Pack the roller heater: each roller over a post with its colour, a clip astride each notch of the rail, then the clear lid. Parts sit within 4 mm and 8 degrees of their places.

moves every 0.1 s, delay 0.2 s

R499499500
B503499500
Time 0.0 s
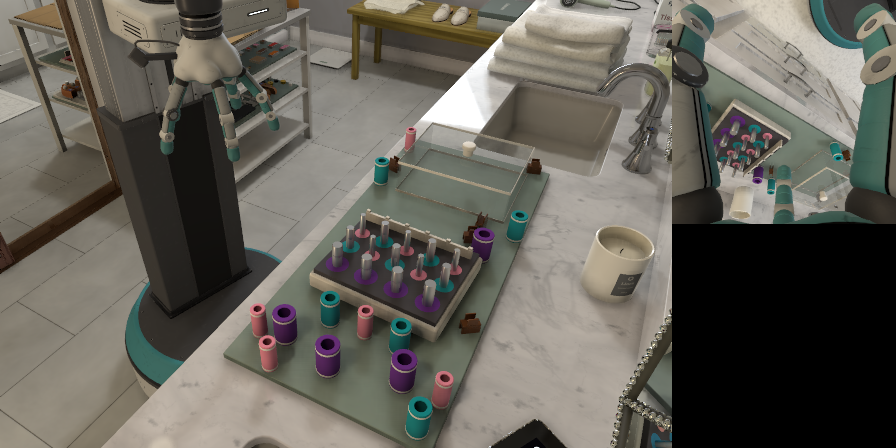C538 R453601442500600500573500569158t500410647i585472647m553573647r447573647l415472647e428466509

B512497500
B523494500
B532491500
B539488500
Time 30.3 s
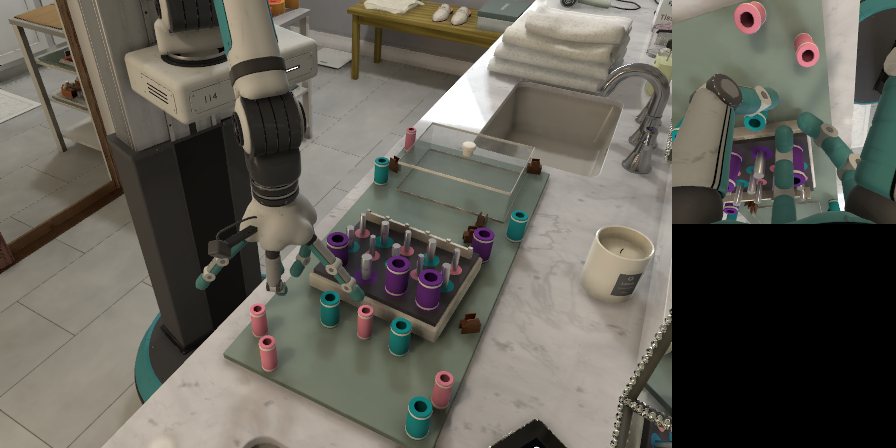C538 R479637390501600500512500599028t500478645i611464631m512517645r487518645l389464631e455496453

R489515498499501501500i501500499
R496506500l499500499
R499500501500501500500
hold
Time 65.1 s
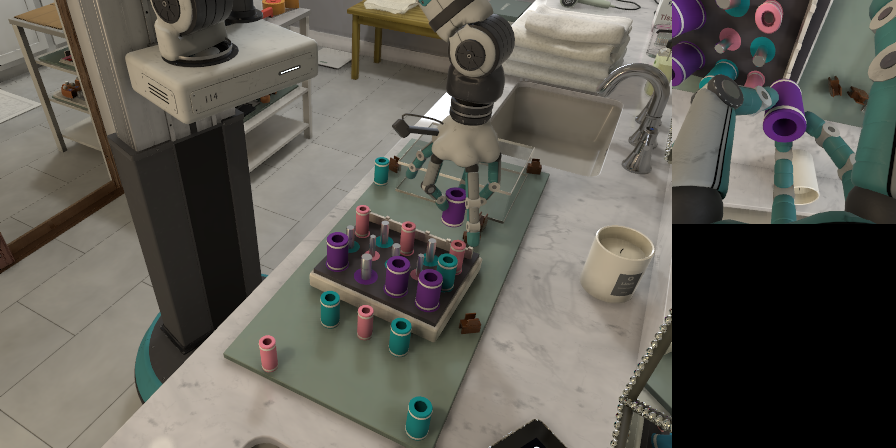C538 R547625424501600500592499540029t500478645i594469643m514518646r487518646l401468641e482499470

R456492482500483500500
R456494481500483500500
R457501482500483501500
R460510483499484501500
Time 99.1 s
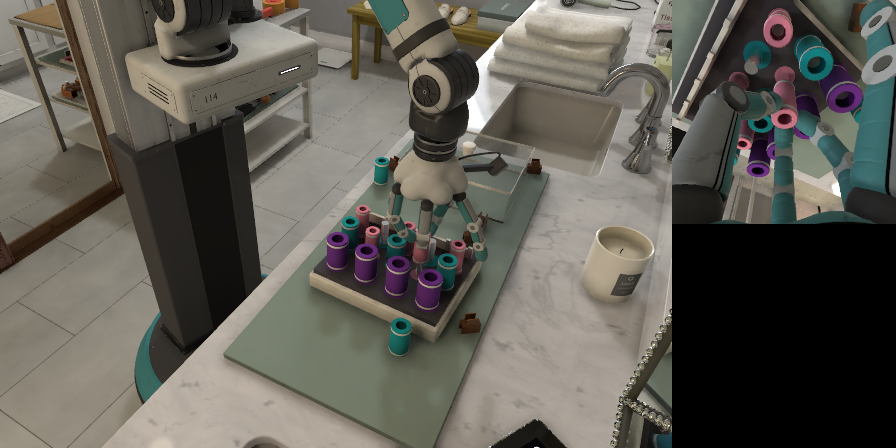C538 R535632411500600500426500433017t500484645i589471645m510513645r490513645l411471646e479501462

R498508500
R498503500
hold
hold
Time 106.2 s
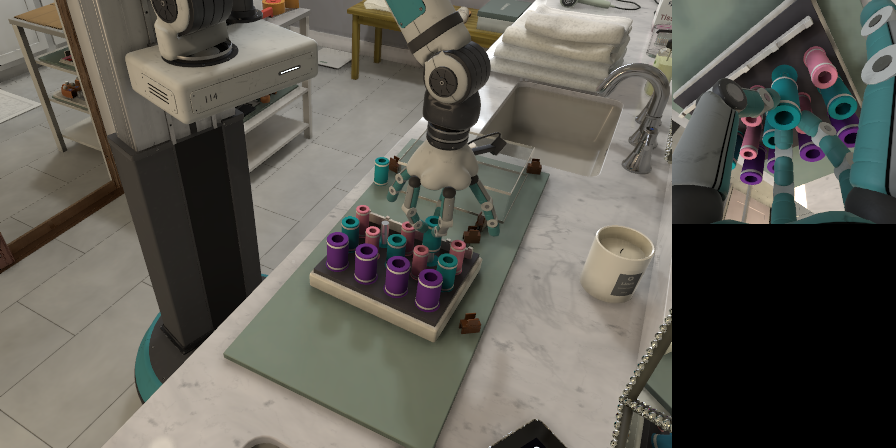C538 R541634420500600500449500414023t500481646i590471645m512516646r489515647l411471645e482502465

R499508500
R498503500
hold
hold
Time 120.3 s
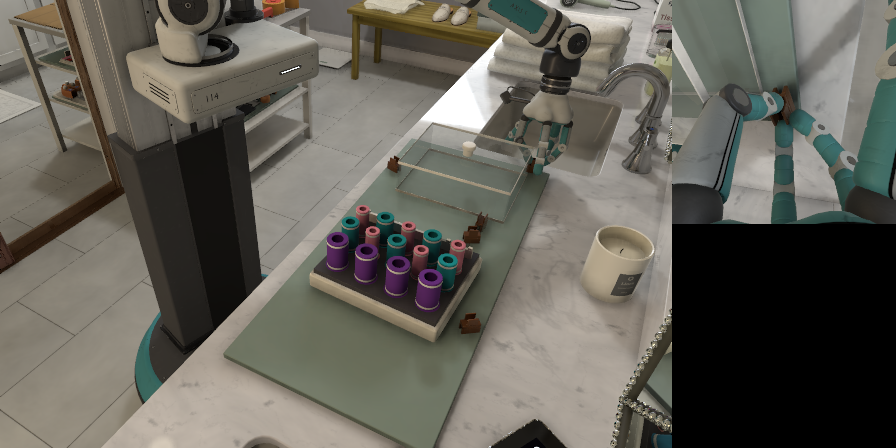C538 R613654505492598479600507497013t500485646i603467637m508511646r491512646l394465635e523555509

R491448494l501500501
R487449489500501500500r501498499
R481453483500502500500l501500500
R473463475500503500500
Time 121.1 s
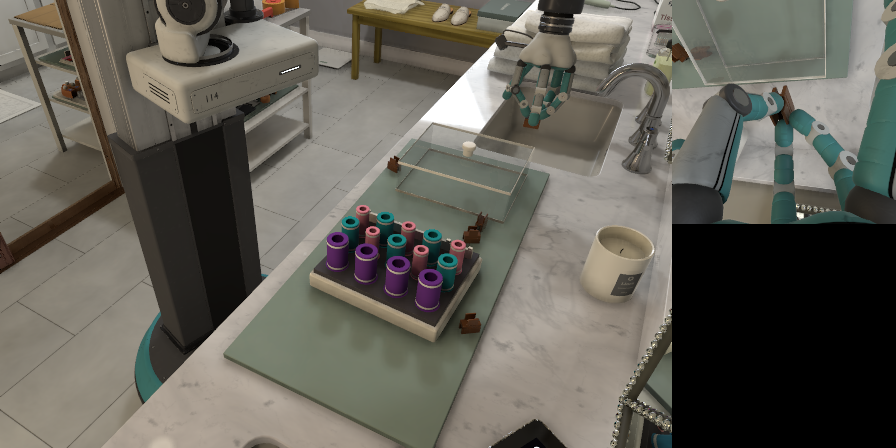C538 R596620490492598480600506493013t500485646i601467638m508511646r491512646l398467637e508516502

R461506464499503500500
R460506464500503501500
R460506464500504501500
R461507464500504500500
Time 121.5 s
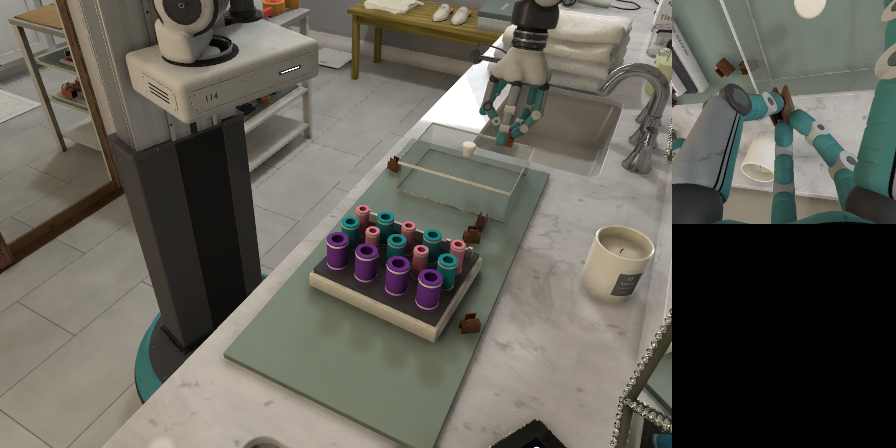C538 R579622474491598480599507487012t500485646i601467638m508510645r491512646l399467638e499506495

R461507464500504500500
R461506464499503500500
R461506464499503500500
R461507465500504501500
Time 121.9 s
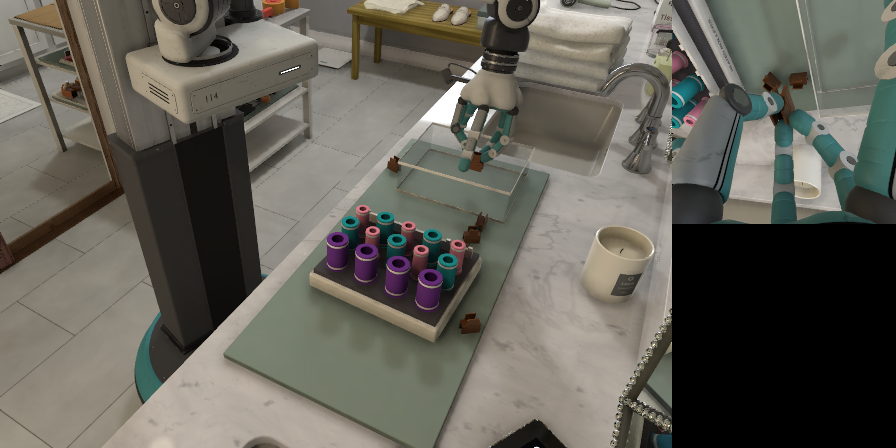C538 R564626460490598481598506482012t500485646i601467638m508510645r491512646l399467638e493501490

R461509465500504501500
R463513465499503500500
R466517468499503500500
R475520478
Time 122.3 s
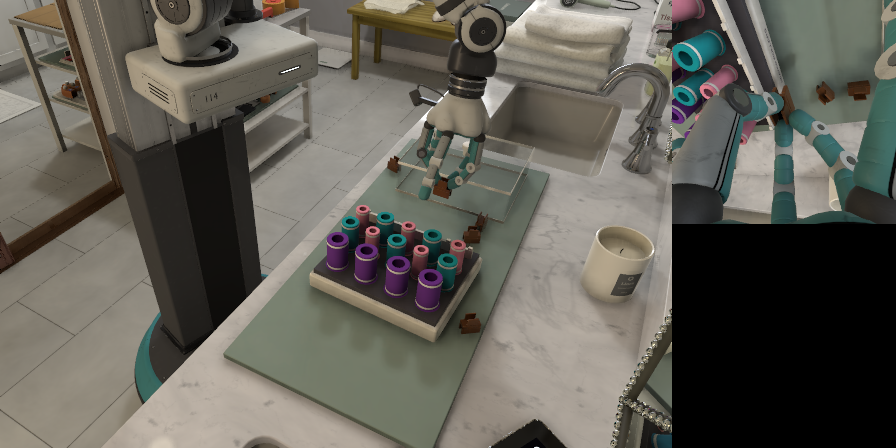C538 R547630444489598481597507477012t500485646i601467638m508510645r491512646l399467638e487497483

R485519488
R493511495
R497503499500501500500
hold
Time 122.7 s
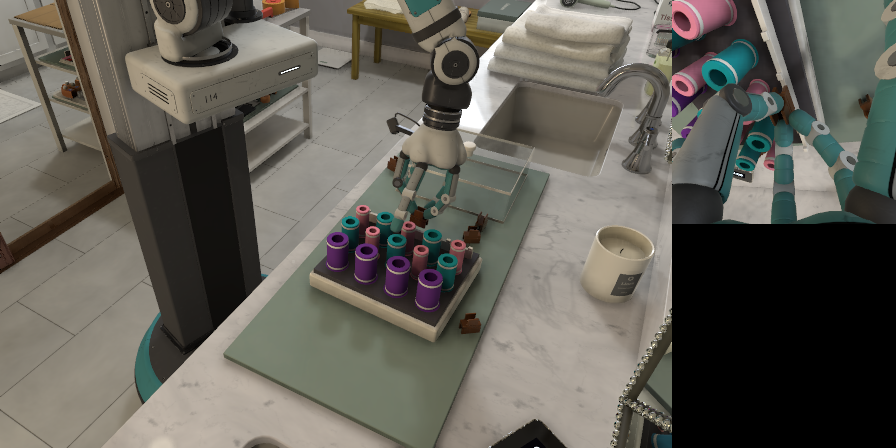C538 R538638436488597481597507475012t500485646i601467638m508510645r491512646l399467638e486499477

hold
R499499500499500499500
R499499501498500498500
R498499501498500498500
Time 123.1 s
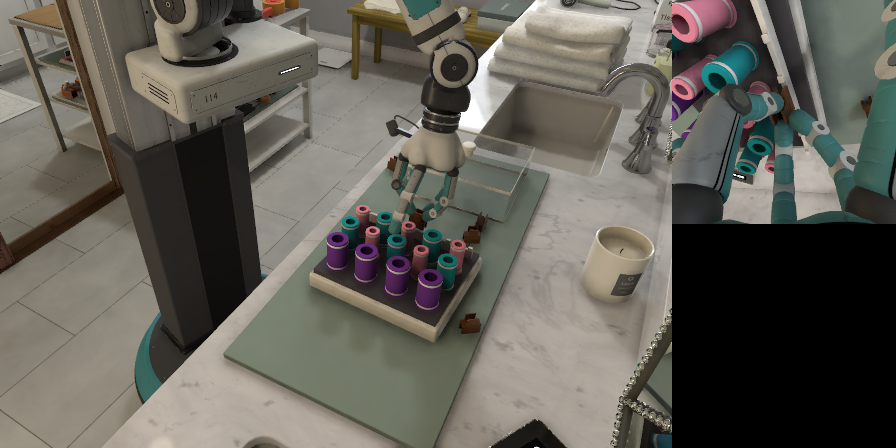C538 R538639435488597481596507474012t500485646i601467638m508510645r491512646l399467638e486499476

R499500500499501498500
R499503500
R498506500500500499500
R498506500
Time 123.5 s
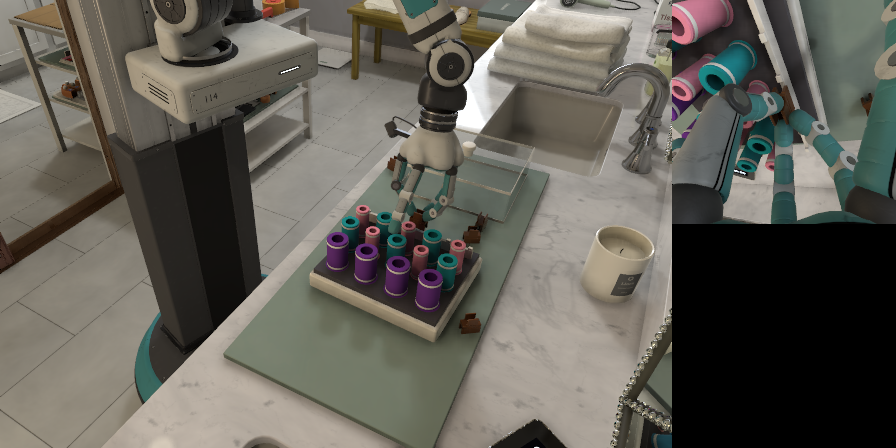C538 R538639436490597479596504473012t500485646i601467638m508510645r491512646l399467638e486499477

R499505500m500499499r500498499
R499505500499500500500
R499505501498500501500
R498504501498500501500
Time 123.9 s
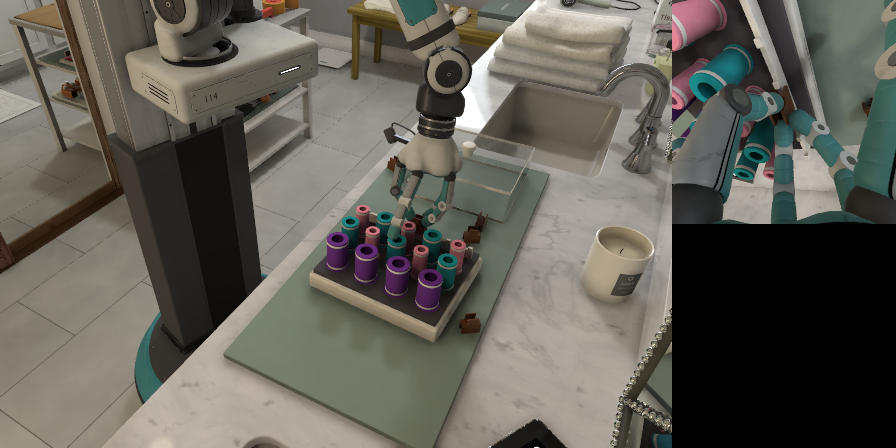C538 R538642436491597478596503473012t500485646i601467638m508510645r491512646l399467638e488500476

R499504500
hold
hold
R498499500499500500500m499500500r502499499
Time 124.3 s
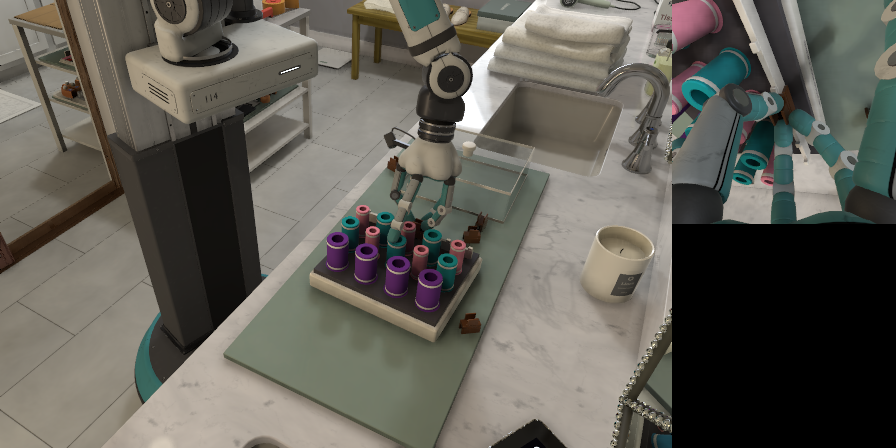C538 R538644436490597477596504473012t500485646i601467638m508510645r491512646l399467638e489501476

hold
R499499500500500500500
hold
hold
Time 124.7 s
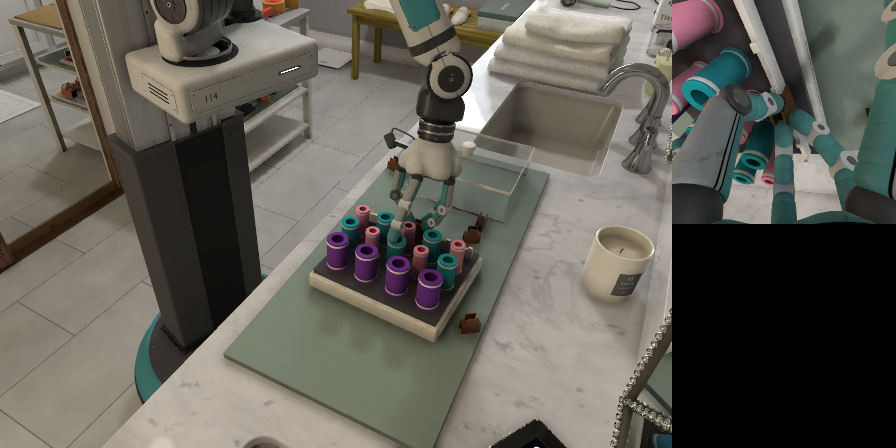C538 R538644436490596476596504473012t500485646i601467638m508510645r491512646l399467638e489502476

R498499500500499500500r500499500
Rt500501500m499500500
R499499500500499500500t500499500m500501500r500501500
R499499500500498500500m501501500r500501500
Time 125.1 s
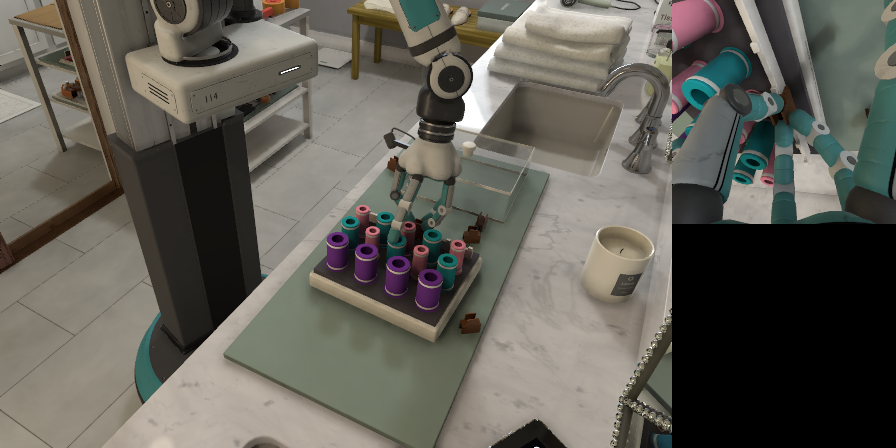C538 R538644436490597476597504474012t500486646i601467638m508510645r491512646l399467638e489502476

Rt500498500
R499499500500499501500t500498500m501501500r499501500
R499499500501498501500t500496500i501500500m503503500r498503500l499500499
R499496502i506498496m503505501l494498496
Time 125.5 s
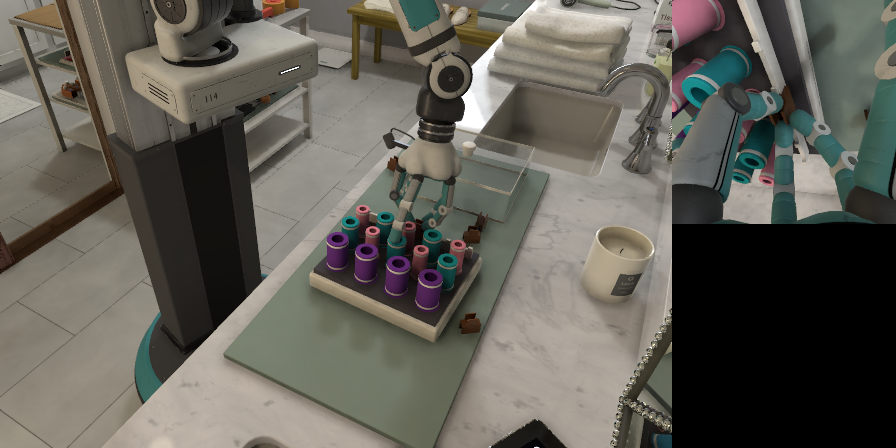C538 R538644436490596476597504476014t500484646i601467638m508511645r491513646l399467638e489502476

R502484508t500497500i508497494m503505501r498503500l492497493
R507474517501501499500t500498501i508497493l492497493
R514476529503503498500t500495501i506498495m504505501r497504501l495499495
R520483539505504497500t500492501i504499496m505507501r495507501l496499497
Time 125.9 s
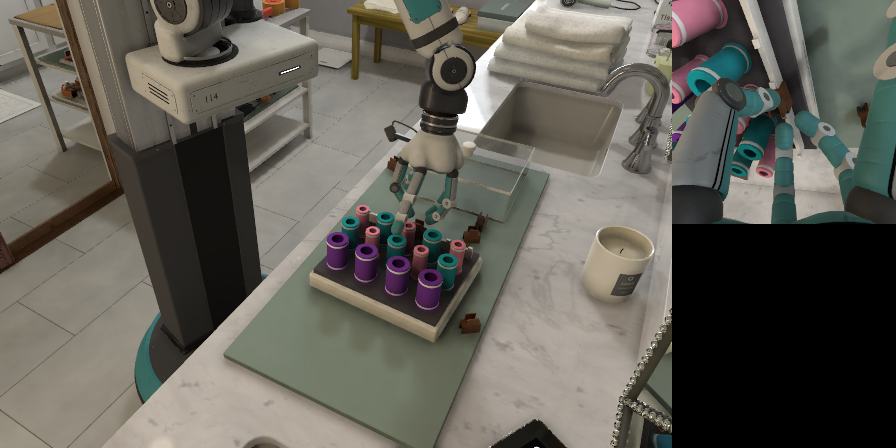C538 R540638439490597477597505477023t500480646i608465633m511516646r488516646l393465634e487498479

R524487543505505496500
R524489544505505496500r497504500
R523489545506505497500l497499497
R524490544506505497500i502499498
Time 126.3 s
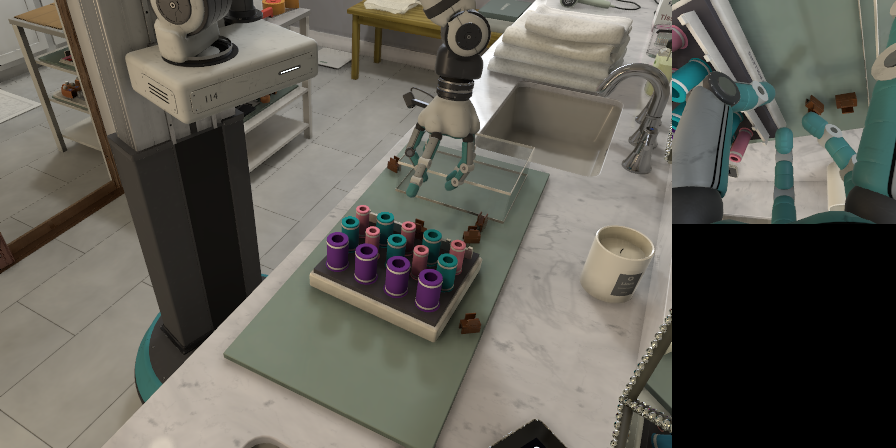C538 R551632458493599484596502471039t500473647i609465633m516522647r484522647l390464632e487496487

R524491544506505497500i502499498
R524492545506505497500
R523496544507505497500
R522502541506504497500
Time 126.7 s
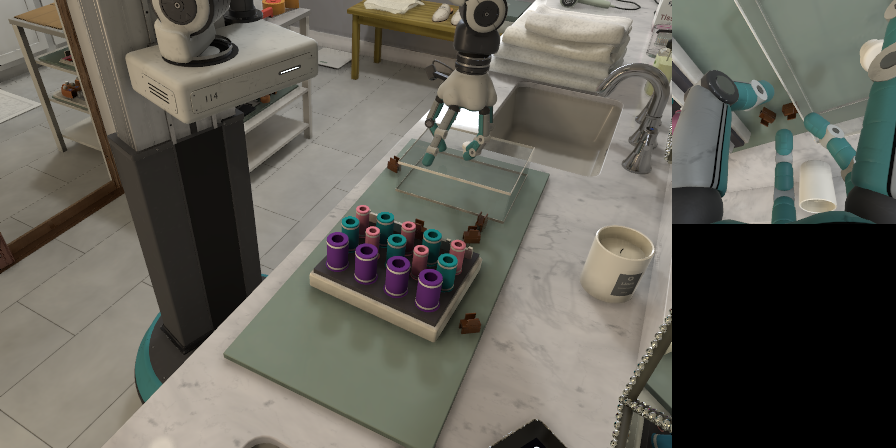C538 R561629475496600492593501464040t500472647i608465633m516523647r484523647l388464630e488497492

R516509530504503497500
R509514518503502498500i504499496
R502510507
Ri503499498
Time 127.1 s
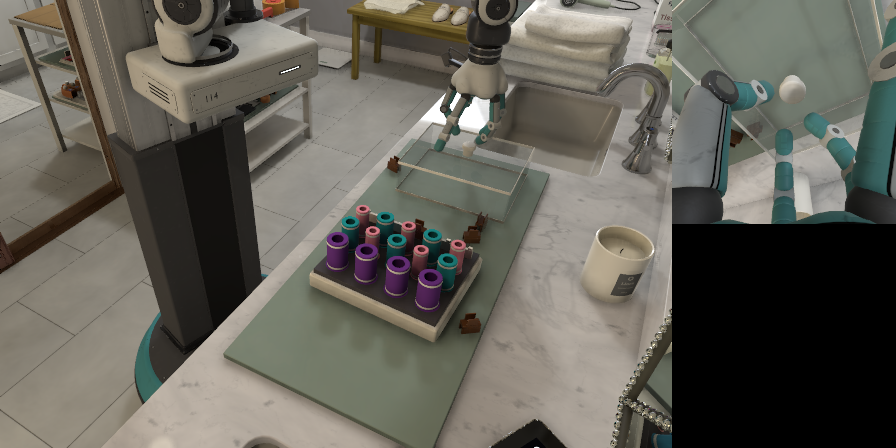C538 R570631491500600499591500459040t500472647i608465633m516523647r484523647l388463630e493500497

Ri505498496
R499498500i504499496
R499500500i503499497
R499506500
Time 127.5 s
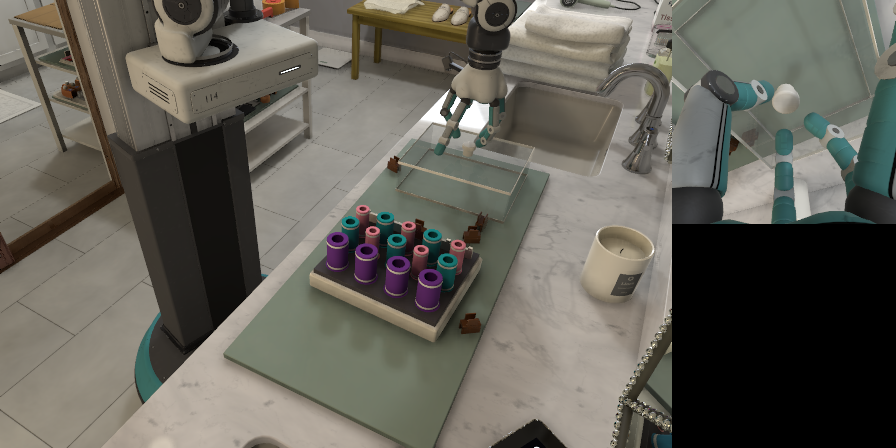C538 R570633492500600500591500458040t500472647i611464631m516523647r484523647l388463629e495501497

R499511500i503499497
R499512500
R498510500t500502500i502499498m499498500r501498500
R498505500t500506500m497495500r503496500
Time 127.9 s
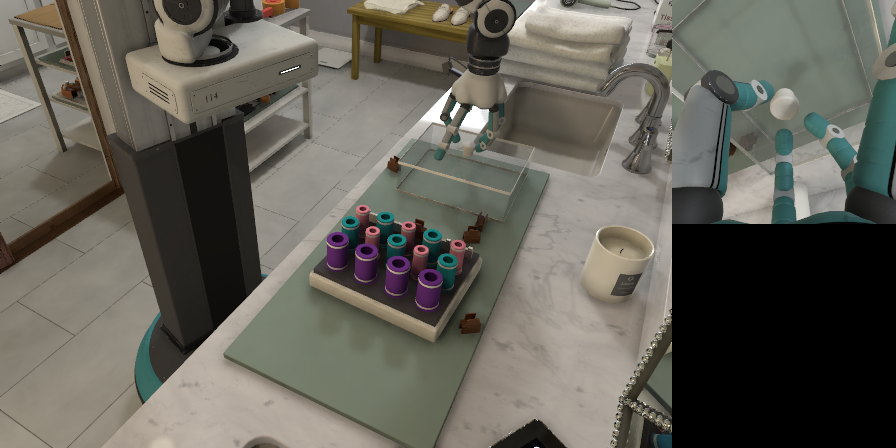C538 R570637492500600500591500459040t500472647i611464631m516523647r484523647l388463629e496503497

R499501500500499500500t500509500m495493500r505493500
R499499500500498500500t500511500m493491500r506491500
Rt500507500r505492500
R498499500500499500500t500508495i500500499m495494495r504495496l501500501
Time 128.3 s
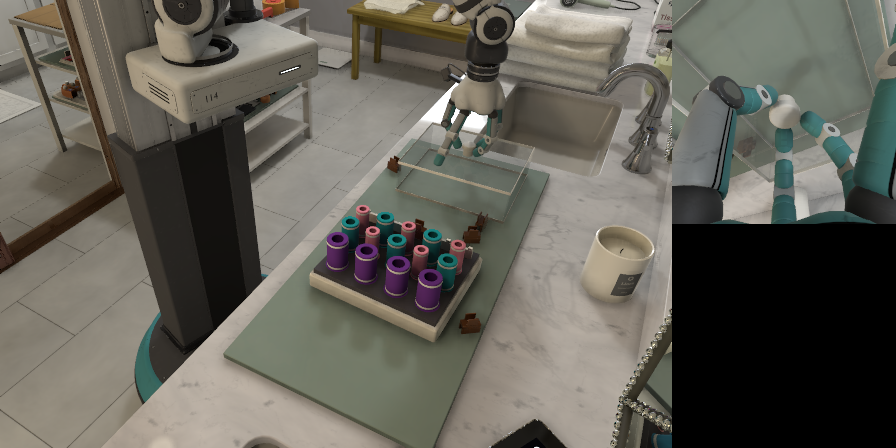C538 R570639492500600500591500459028t500479647i612464630m513518647r487518647l388463629e498504497

R498500500500498500500t500518487i498501502m490486488r509488489l505502505
Rt500526481i495502505m486480483r513482484l506502505
R500498501t500525482i494502505r513482485l506502505
R507494503500502499500i493502505m486480485l506502505
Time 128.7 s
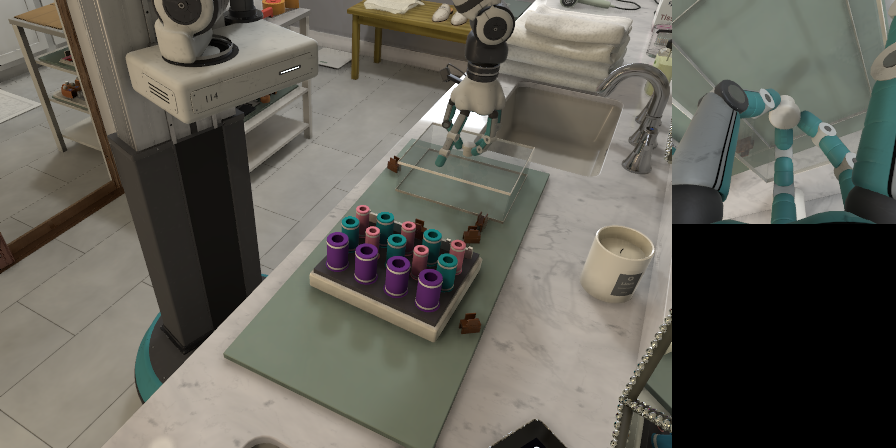C538 R570639492500600500592500462022t500482646i609465633m511516646r489515645l391465633e498505497

R515492505500504499500t500525483i494502505m486479485r514482486l506502505
R520493507500503500500i494502504l506502505
R521496507i494502504l505502504
R516498505
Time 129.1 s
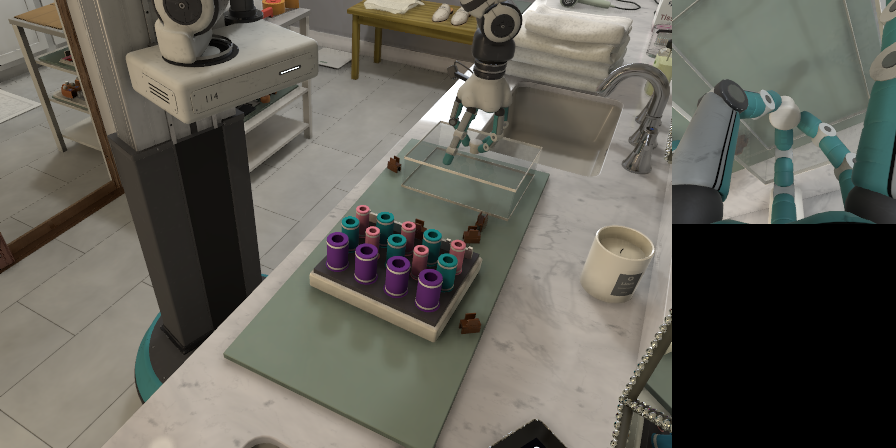C538 R575638494500600500591500459022t500482645i602467638m511516646r489515645l397466637e499506498

R509500503i496501503m486479484
R503500502i496501502
hold
Ri501500499
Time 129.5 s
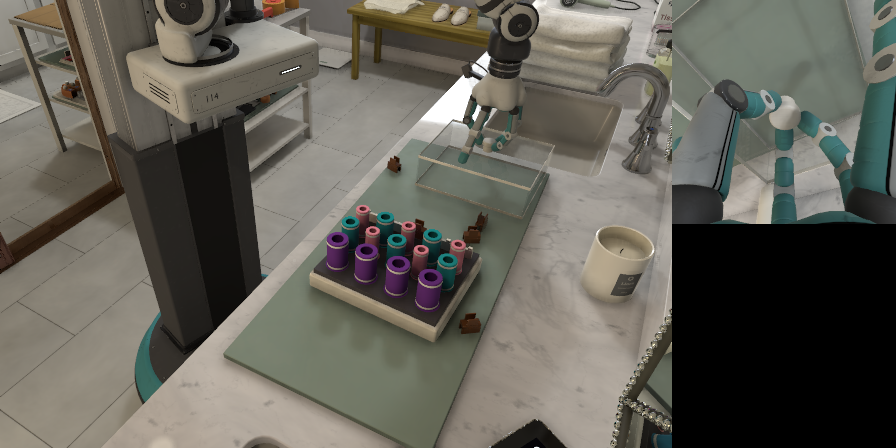C538 R582639496500600500591500458022t500482645i597468642m511516646r489515645l400468640e503510499

Ri499501500
R498499500t500519488i498501501m489483489r510486490
Rt500507497i498500501m496494497r504495497
R498498500500499500500t500499500m500501500r500501500
R498498500500498500500
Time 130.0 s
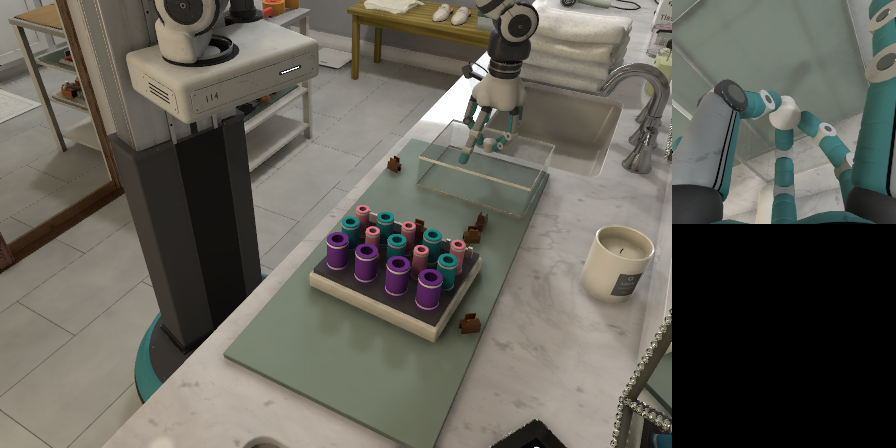C538 R582639496500600500591500458022t500482645i594470643m511516646r489515645l400468640e503510499

R499499500500498500500t500500499m500500499r500500499
Rt500500499m501500499r500500499
R498499500500499500500t500498499m502502499r499502499
R498498500500498500500t500494500i507498496m504505500r496505500l496498497
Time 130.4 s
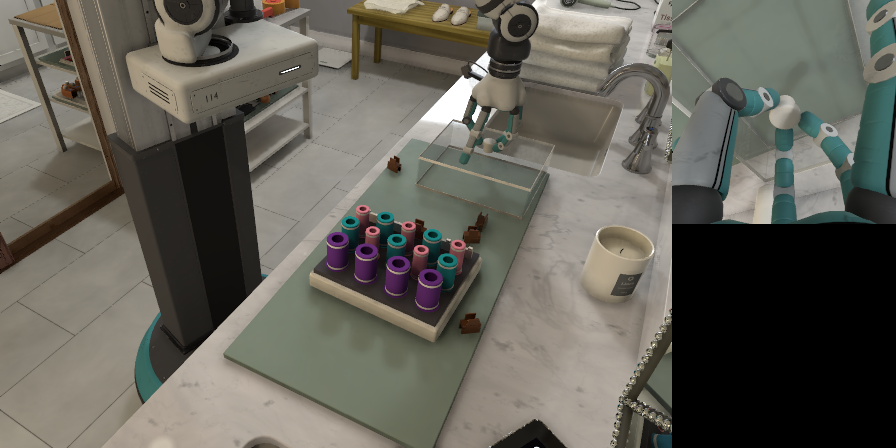C538 R582639496500600500592500461026t500480646i593469643m512518646r488517646l401468640e503511499

R498495500t500493501i513496492r496505501l494498496
R497482500i515496489r497504501
R494469501i510497492l492497493
R482467504498501501500i508498493
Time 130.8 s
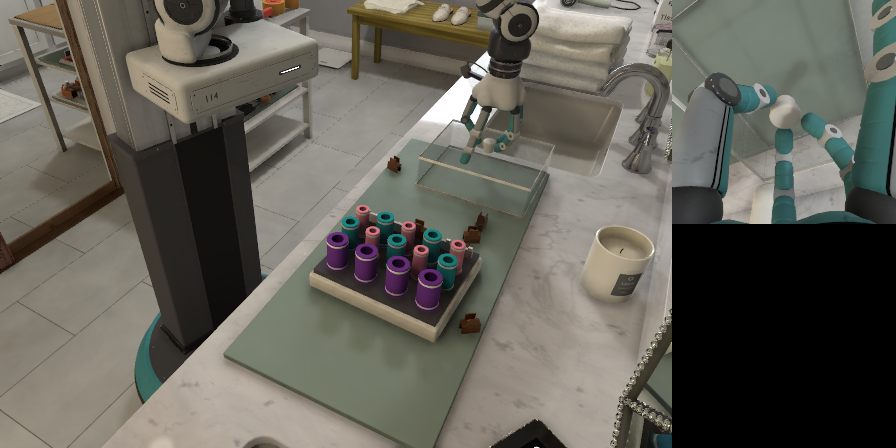C538 R582638496500600500593500462035t500475646i599467640m515521646r485521645l398467639e503510499

R469473507497503503500t500501500i506498495m500499500r500500501l491497492
R460488510497504504500t500505500m498496500r502497500
R455503510496505505500r502497500
R455513510495505505500t500505500m497497500r503496500
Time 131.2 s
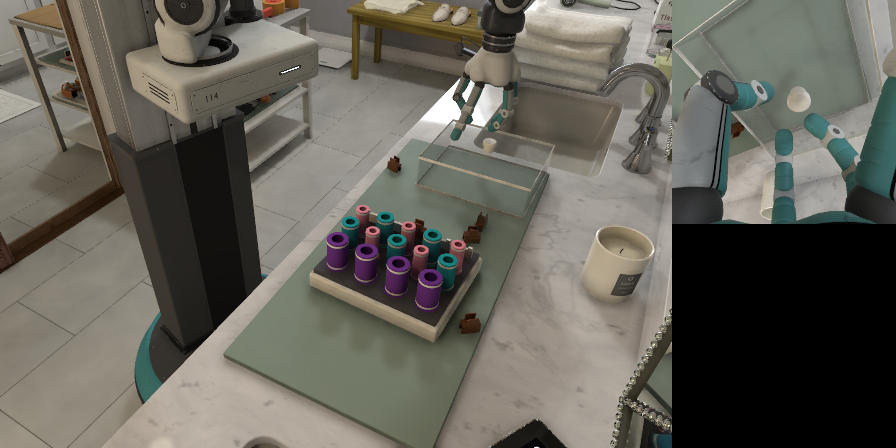C538 R572625498497600497591501459039t500473646i612464630m516522646r484522646l392465634e492499501

R457518511496505504500t500503500m497496500r503496500
R457521510496504504500t500502499m499499499r501499499
R458522509496504504500t500508496i498501502m496494497r504495497l499500499
R461525509496504504500t500501500i500500499m499499500r501499500l497499497
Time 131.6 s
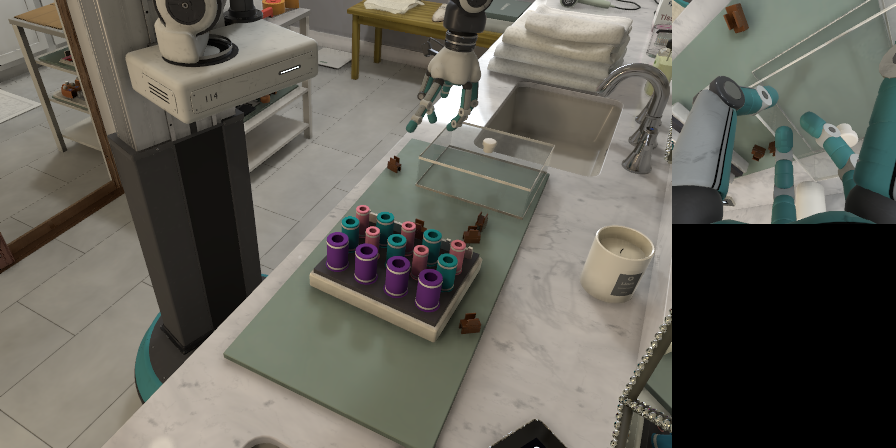C538 R553632503490599491588504453028t500479646i613463629m513518646r487518646l390464632e488496505

R466527508497504504500t500503499i499500501m498497499r502497499l498500498
R476525506t500506497i496501503m496495497r504494497l501500501
R487520502499501501500t500497501i501500499m501501501r499501501l497499497
R494511501t500499501i500500499m500500501r500500501l497499497
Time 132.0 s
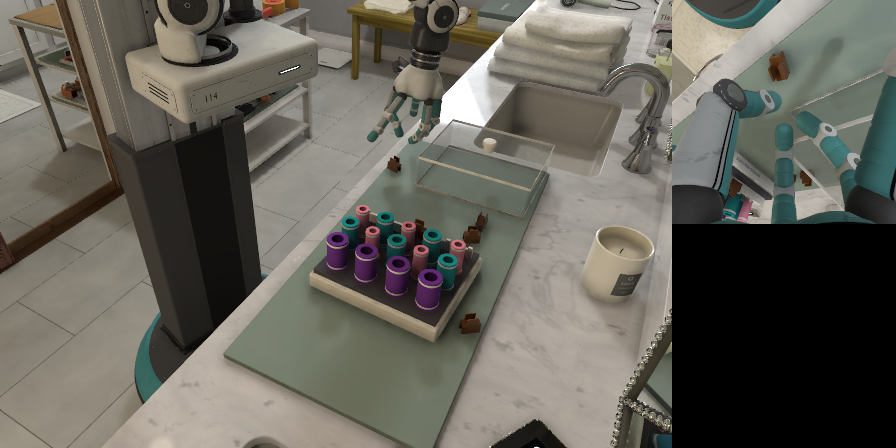C538 R538642506485598487585506448022t500482645i612464630m511516645r489516645l390464632e489497508

Rt500494504i503499497m503504503r497504503
Rt500497502l496499496
hold
hold
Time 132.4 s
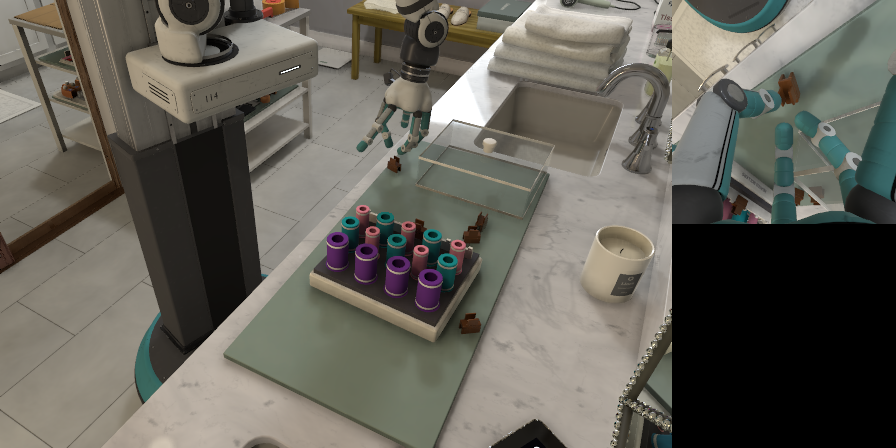C538 R535648507483598486584507447021t500482646i611464630m511515646r489515646l390464632e492500509

Rl497499497
R500499499
hold
Rl496499496
hold
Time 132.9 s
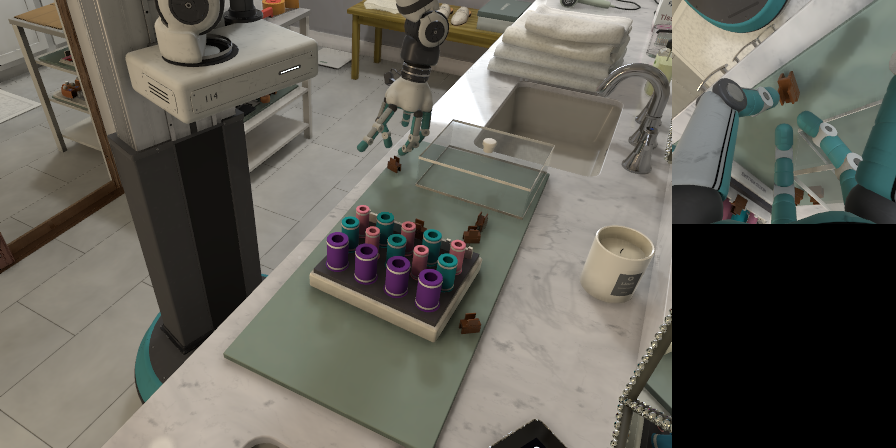C538 R535648507483598486584507447025t500479647i613463629m512517647r488517647l390464632e492500509

hold
R499507501499502499500
R498515501499504499500
R499517501
R499514500t500502500m499499500r501499500l498499498
R498508500t500505500m497496500r503496500
